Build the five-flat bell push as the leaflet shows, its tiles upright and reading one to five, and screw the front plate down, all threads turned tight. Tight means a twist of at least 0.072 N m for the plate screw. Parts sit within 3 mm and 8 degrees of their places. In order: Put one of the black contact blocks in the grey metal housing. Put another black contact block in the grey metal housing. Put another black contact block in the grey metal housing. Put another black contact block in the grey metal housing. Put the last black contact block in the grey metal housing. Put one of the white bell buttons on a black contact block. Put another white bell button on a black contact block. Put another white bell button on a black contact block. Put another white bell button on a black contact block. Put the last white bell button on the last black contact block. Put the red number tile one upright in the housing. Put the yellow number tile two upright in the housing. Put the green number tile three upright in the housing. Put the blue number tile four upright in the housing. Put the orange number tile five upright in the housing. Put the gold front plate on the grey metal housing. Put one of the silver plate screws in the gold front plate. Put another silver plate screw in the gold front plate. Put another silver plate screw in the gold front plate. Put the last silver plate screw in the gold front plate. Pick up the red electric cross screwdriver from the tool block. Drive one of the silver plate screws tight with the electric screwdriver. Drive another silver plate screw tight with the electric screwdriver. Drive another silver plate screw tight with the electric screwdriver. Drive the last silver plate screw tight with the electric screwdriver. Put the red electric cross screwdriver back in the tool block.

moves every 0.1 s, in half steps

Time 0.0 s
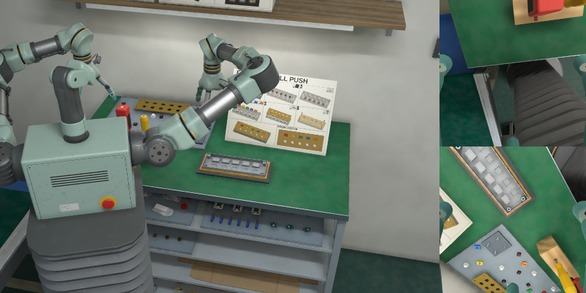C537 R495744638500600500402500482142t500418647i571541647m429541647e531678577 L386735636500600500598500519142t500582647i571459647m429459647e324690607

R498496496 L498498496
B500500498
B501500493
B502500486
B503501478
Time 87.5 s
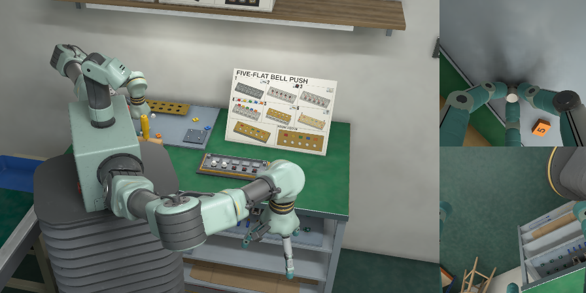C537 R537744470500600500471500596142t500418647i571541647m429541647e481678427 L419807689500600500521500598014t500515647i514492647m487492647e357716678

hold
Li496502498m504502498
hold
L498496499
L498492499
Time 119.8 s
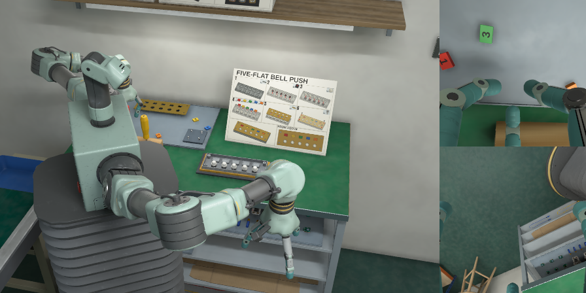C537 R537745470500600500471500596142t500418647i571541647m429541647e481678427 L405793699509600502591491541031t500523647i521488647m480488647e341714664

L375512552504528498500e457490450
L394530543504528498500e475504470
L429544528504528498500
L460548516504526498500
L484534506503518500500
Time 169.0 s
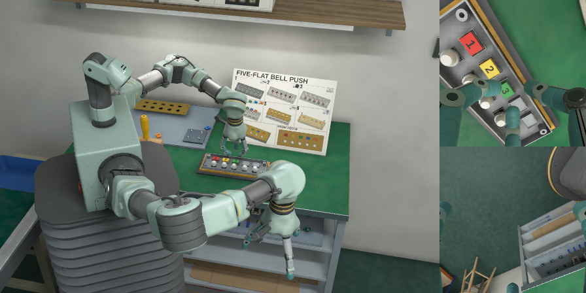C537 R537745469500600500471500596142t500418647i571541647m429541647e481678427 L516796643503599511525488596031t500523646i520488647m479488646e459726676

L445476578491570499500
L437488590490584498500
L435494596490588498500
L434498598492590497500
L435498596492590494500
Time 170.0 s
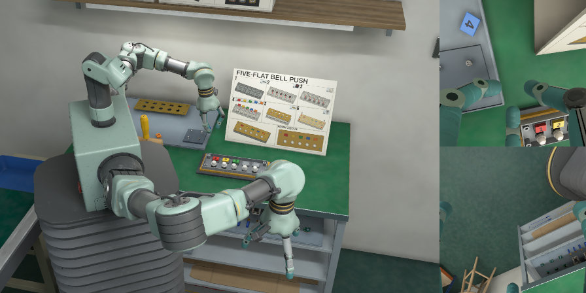C537 R537744470500600500471500596142t500418647i571541647m429541647e481678427 L492794681513599491599488511031t500523646i520488647m479488646e417720692

L460500606498588482500
L475504605499588480500
L488518590501588478500
L495534570502588477500
L497544542503588475500
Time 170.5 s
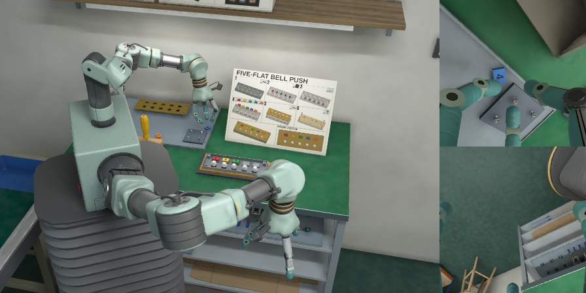C537 R537744470500600500471500596142t500418647i571541647m429541647e481678427 L488797698517597481588476458031t500523646i520488647m479488646e412722692

L499542522502586472500
L500530507503568478500
L499516502503542485500
hold
hold
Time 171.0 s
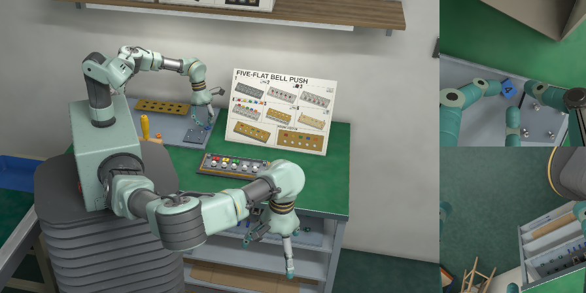C537 R537744470500600500471500596142t500418647i571541647m429541647e481678427 L488803701521594475559467426031t500523646i520488647m479488646e413725692

hold
hold
L502502494
L505508489499500502500
L505512489
L503512492t500496500i496502500m503502500
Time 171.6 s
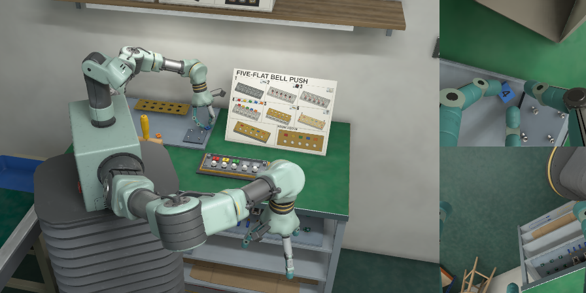C537 R537744470500600500471500596142t500418647i571541647m429541647e481678427 L489805700520594474559467426031t500523646i520488647m479488646e414726692

L501508496t500488500i490506500m510506500
L500504497i490506500m510506500
Lt500498499i497502499m503501499
L498500499t500499499i495502497m505502497
Lt500500499i495502497
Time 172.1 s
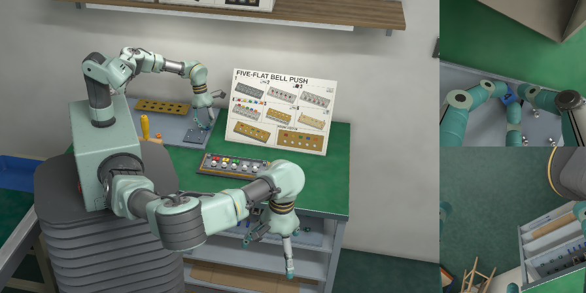C537 R537744470500600500471500596142t500418647i571541647m429541647e481678427 L489806700520594474559467426016t500514646i515493647m484493647e415726692

hold
hold
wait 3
L498494499
L498490499
L498484499
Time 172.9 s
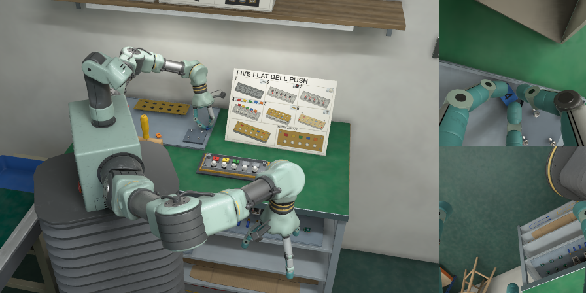C537 R537744470500600500471500596142t500418647i571541647m429541647e481678427 L489805700520595474559467426015t500513645i515494647m484493647e415726692

L498476499
L498460496e500480503
L498444489500496500500
L494440464501476508500
L493446434504450515500
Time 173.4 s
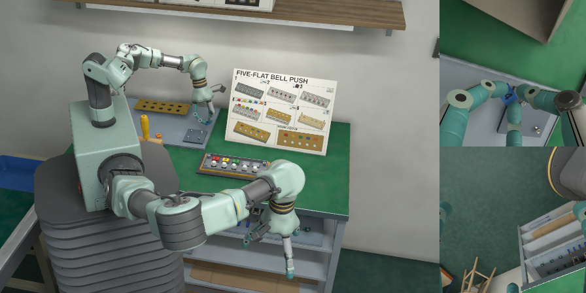C537 R537744470500600500471500596142t500418647i571541647m429541647e481678427 L489797697520595476564469430015t500513645i515494647m484493647e412722692

L501462408505430521500
L513478394506420519500
L531488390505416518500
L548494390506412516500
L562496395508410513500
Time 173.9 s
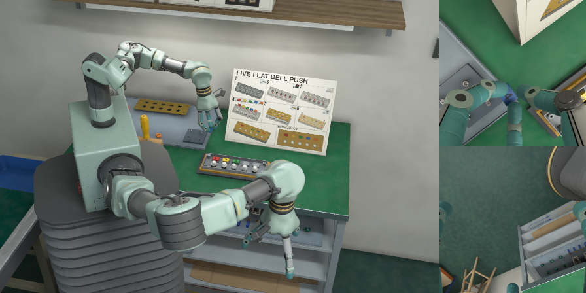C537 R537744470500600500471500596142t500418647i571541647m429541647e481678427 L494794677516598490595482475015t500513645i515494647m484493647e414720692

L570498397508410510500
L575496401510410507500
L576496402509408504500
L578496403510408502500
L580498404511408498500
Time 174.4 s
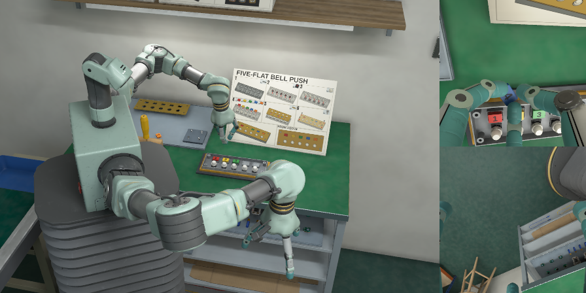C537 R537744470500600500471500596142t500418647i571541647m429541647e481678427 L509794657513599507593486535015t500513645i515494647m484493647e438721687

L580498407511410495500
L579500409513410492500
L572502416512410489500
L562510426514410488500
L545518446514412483500
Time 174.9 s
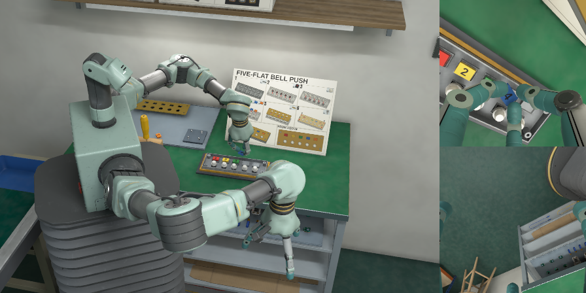C537 R537745470500600500471500596142t500418647i571541647m429541647e481678427 L525795640509597523553476581015t500513645i515494647m484493647e464724673

L527526465515414482500
L512522484512434484500
L503514495
L500504500
hold
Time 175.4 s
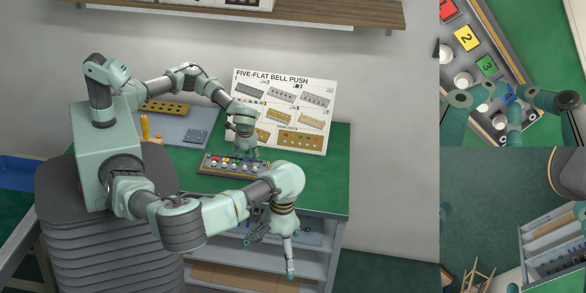C537 R537744470500600500471500596142t500418647i571541647m429541647e481678427 L527798638507595531520468592015t500513645i515494647m484493647e472728665

hold
L497498500500500500500
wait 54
L496504502500498500500
L496512502500496500500
L496516502
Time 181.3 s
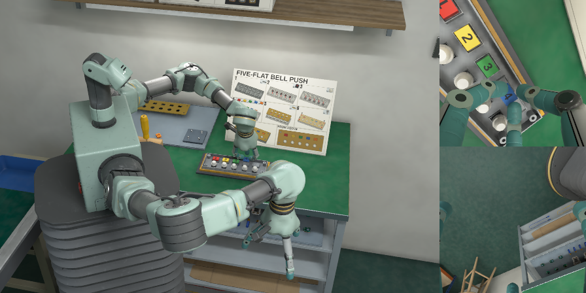C537 R537745470500600500471500596142t500418647i571541647m429541647e481678427 L527799638507595532520468593015t500513645i515494647m484493647e472728665

L496516502e505508493
L497514500500498500500e503504495
L497512500
L497510500
L497506500
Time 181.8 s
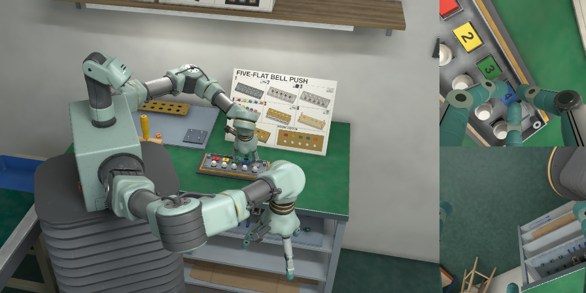C537 R537745470500600500471500596142t500418647i571541647m429541647e481678427 L527802638506595532518468593015t500513645i515494647m484493647e472730664

L497504500
hold
hold
hold
hold
L498500503
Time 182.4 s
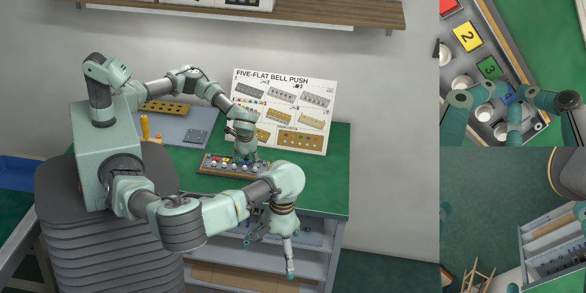C537 R537745470500600500471500596142t500418647i571541647m429541647e481678427 L527803637506595532518468593015t500513645i515494647m484493646e472730664

hold
Lm505500498
Lt500502501i497499499m503499499
Lt500505501i500497500m500497500
Lt500507501i502496500m499497500
Li503496500m498497500
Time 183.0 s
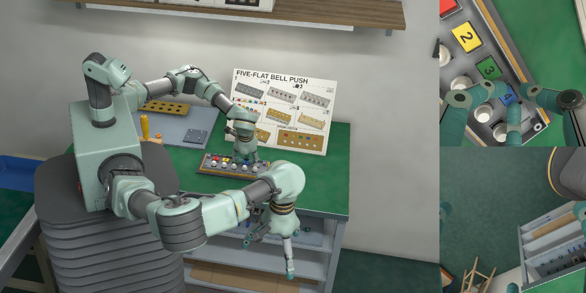C537 R537745470500600500471500596142t500418647i571541647m429541647e481678427 L527803638506595532518468593019t500518646i515493646m484492646e472730664

Li503496500m498497500
Lm498497501
L498494499i501499500m499497501
L498488499
L497480500i500501500
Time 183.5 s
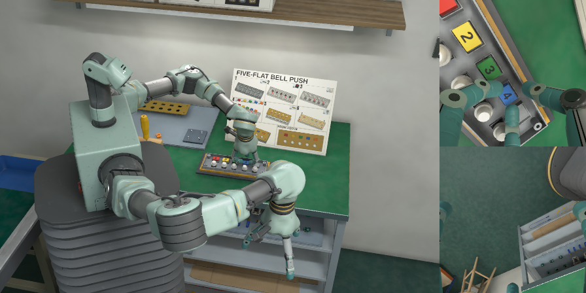C537 R537745470500600500471500596142t500418647i571541647m429541647e481678427 L527803638506595532518468593026t500521647i518489646m482488647e472730664

L496472502t500503500i502499500m498499500
L493462503
L487458508500506503500m498500500
L470460515499530512500
L450468526498556520500
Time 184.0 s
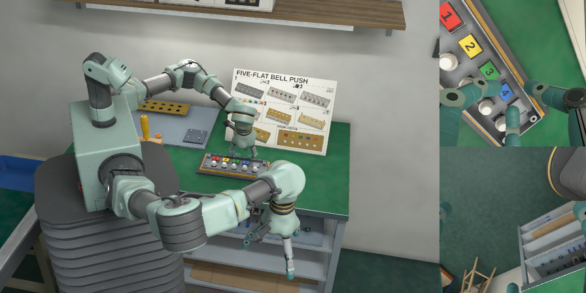C537 R537745469500600500471500596142t500418647i571541647m429541647e481678427 L525796639506595531527468591031t500524647i520488646m480488647e471725666

L433478536496574527500
L423486544496582529500
L417494544496586529500
L417496544495588528500
L417498544495588528500
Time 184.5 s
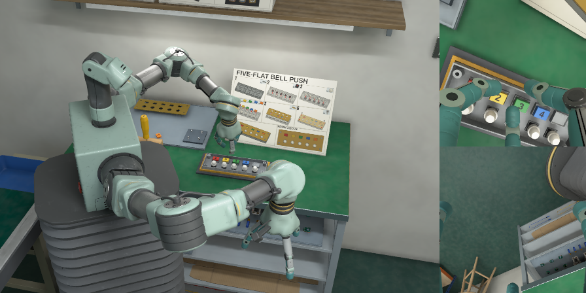C537 R537744470500600500471500596142t500418647i571541647m429541647e481678427 L509794647503597526578481560031t500524647i520488646m480488647e459719677

L417496544493586527500
L417498544494588525500
L416498543493588524500
L416498543493588524500
L417498544492588521500
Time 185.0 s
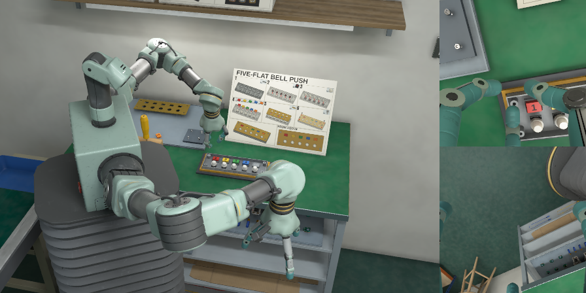C537 R537744470500600500471500596142t500418647i571541647m429541647e481678427 L493794656501598520600499504031t500524647i520488646m480488647e442714685

L417498544492588521500
L417498544491590520500
L416498543491590520500
L418498543490590518500
L418498543490590518500
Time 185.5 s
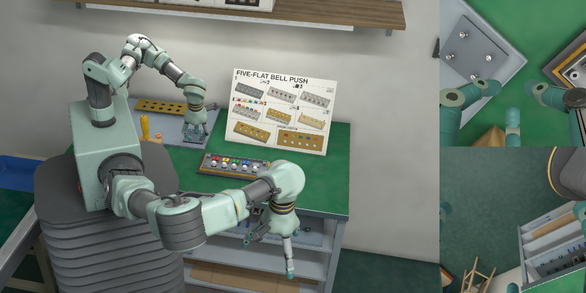C537 R537744470500600500471500596142t500418647i571541647m429541647e481678427 L476794665498599514582510444031t500524647i520488646m480488647e423712691

L418498543490590515500
L417498542490590515500e398524506
L417498542490590515500e396528502
L417498544488590514500
L417498544488592514500
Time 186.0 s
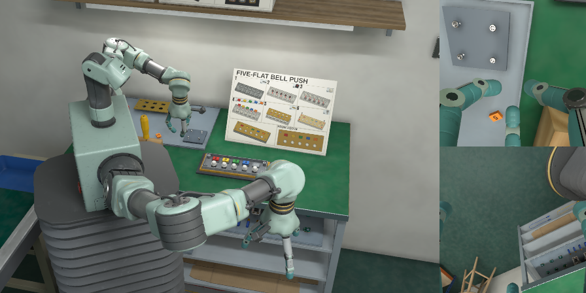C537 R537744470500600500471500596142t500418647i571541647m429541647e481678427 L460794673495600508532509406031t500524647i520488646m480488647e401717692

L417498544488592511500
L418498543488592511500
L418500543487590508500
L421502542487590508500
L426512539485590507500
